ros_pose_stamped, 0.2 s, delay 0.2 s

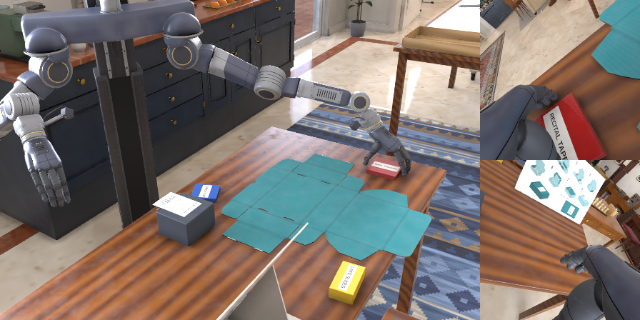R 486 -250 932, 10 3 -99, 96 26 11, 96, tips 15 -12 123, 21 106 124, 4 106 125, -13 107 122, -28 104 102. L 456 755 775, 0 0 -100, -79 -61 0, 96, tips 15 20 119, 21 -113 120, 4 -114 121, -13 -114 118, -28 -111 98. Base. Camera 1666 -151 1596, -84 28 -48, 33 94 -3
right_pose: {position: {x: 0.4863, y: -0.2496, z: 0.9319}, orientation: {x: 0.607, y: 0.793, z: 0.042, w: 0.032}}
right_gripper: {position: 0.0960}
right_thumb: {thumb_x: 0.0150, thumb_y: -0.0120, thumb_z: 0.1231}
right_index: {index_x: 0.0211, index_y: 0.1057, index_z: 0.1242}
right_middle: {middle_x: 0.0040, middle_y: 0.1063, middle_z: 0.1253}
right_ring: {ring_x: -0.0125, ring_y: 0.1067, ring_z: 0.1216}
right_little: {little_x: -0.0281, little_y: 0.1044, little_z: 0.1022}
left_pose: {position: {x: 0.4557, y: 0.7553, z: 0.7749}, orientation: {x: -0.896, y: 0.443, z: 0.000, w: 0.002}}
left_gripper: {position: 0.0960}
left_thumb: {thumb_x: 0.0153, thumb_y: 0.0199, thumb_z: 0.1194}
left_index: {index_x: 0.0212, index_y: -0.1135, index_z: 0.1203}
left_middle: {middle_x: 0.0040, middle_y: -0.1137, middle_z: 0.1213}
left_ring: {ring_x: -0.0126, ring_y: -0.1142, ring_z: 0.1175}
left_little: {little_x: -0.0283, little_y: -0.1111, little_z: 0.0976}
base: {forward: 0.0000, left: 0.0000, turn_left: 0.000}

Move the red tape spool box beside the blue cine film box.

right_pose: {position: {x: 0.4863, y: -0.2497, z: 0.9320}, orientation: {x: 0.607, y: 0.793, z: 0.042, w: 0.032}}
right_thumb: {thumb_x: 0.0149, thumb_y: -0.0120, thumb_z: 0.1231}
left_pose: {position: {x: 0.4557, y: 0.7552, z: 0.7751}, orientation: {x: -0.896, y: 0.443, z: 0.000, w: 0.002}}
left_gripper: {position: 0.0915}
left_thumb: {thumb_x: 0.0154, thumb_y: 0.0133, thumb_z: 0.1225}
left_index: {index_x: 0.0212, index_y: -0.0993, index_z: 0.1257}
left_middle: {middle_x: 0.0041, middle_y: -0.0925, middle_z: 0.1258}
left_ring: {ring_x: -0.0126, ring_y: -0.0928, ring_z: 0.1221}
left_little: {little_x: -0.0282, little_y: -0.0968, little_z: 0.1063}
base: {forward: 0.0000, left: -0.0001, turn_left: 0.000}
